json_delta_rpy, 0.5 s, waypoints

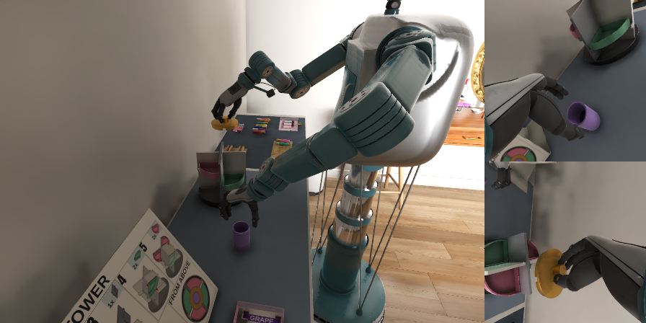R 527 50 1124, 32 -31 -89, 71 70 2, 21, tips 16 29 124, 24 65 125, 6 65 125. L 418 343 913, 0 0 -100, -97 26 0, 75, tips 15 -2 125, 24 -92 125, 7 -92 125. Base. Camera 294 948 1465, 16 -85 -49, -98 -18 -2

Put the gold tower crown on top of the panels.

{"right": {"position": {"x": 15.9, "y": 21.6, "z": -77.3}, "rotation": {"roll": 0.2, "pitch": -0.3, "yaw": -2.8}, "grip": 0.06, "thumb": {"thumb_x": 1.0, "thumb_y": 16.5, "thumb_z": -5.0}, "index": {"index_x": -1.1, "index_y": -5.9, "index_z": -1.2}, "middle": {"middle_x": -0.2, "middle_y": -8.6, "middle_z": -3.2}}, "left": {"position": {"x": -0.2, "y": -0.2, "z": 0.0}, "thumb": {"thumb_x": 0.1, "thumb_y": -0.6, "thumb_z": 0.0}, "index": {"index_x": 0.0, "index_y": -0.2, "index_z": 0.0}, "middle": {"middle_x": 0.0, "middle_y": -0.2, "middle_z": 0.0}}}
